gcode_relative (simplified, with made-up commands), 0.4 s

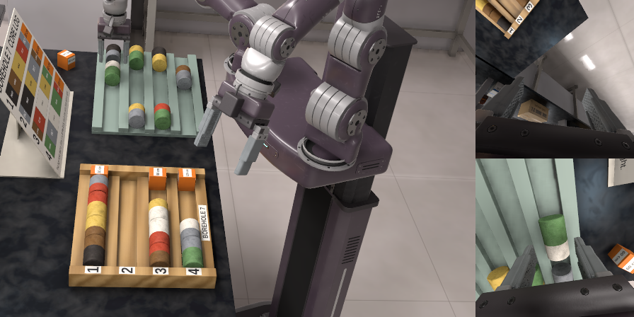R 247 -684 937, 0 0 -100, 94 -33 0, 61. L 379 297 1294, 37 13 -92, -32 95 0, 94. Base. Camera 922 1259 2080, -42 -70 -58, -89 43 13

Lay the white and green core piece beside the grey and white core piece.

T1 G91 G1 X0.6 Y1.1 Z-18.8
T2 G91 G1 X-0.1 Y-0.3 Z0.1
